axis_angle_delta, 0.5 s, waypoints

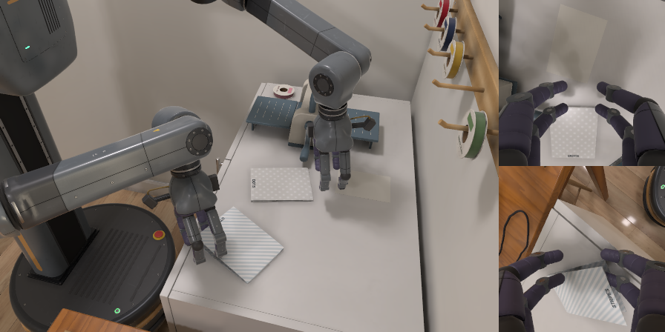R 565 -237 824, 21 -26 -94, -59 73 -34, 58, tips 22 -38 164, 22 39 165, -22 42 166, -22 -40 165. L 796 29 853, 10 3 -99, 27 -96 0, 49, tips 22 34 176, 22 -34 176, -22 -34 176, -22 34 176. Camera 793 -711 1512, -19 72 -66, 97 26 0

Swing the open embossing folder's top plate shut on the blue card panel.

right position: 0.2 -0.2 1.1; rotation: -0.86 -0.05 -0.50 0.1; gripper: 6.9; thumb: 0.0 -0.6 1.0; index: 0.0 0.6 1.0; middle: 0.0 0.8 1.3; ring: 0.0 -0.6 1.0
left position: 0.0 0.0 0.0; gripper: 5.0; thumb: 0.0 0.1 0.0; index: 0.0 0.0 0.0; middle: 0.0 0.0 0.0; ring: 0.0 0.0 0.0
